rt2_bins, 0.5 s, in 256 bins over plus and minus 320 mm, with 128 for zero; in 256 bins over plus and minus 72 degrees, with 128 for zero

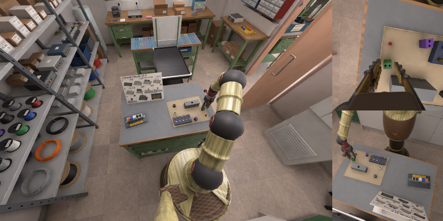R 589 -359 74, -1 1 -100, -21 98 1, 42. Base. Camera 48 171 1029, 52 -11 -85, -22 -98 0

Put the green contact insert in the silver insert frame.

0 128 128 122 127 128 127 213 128 128 128
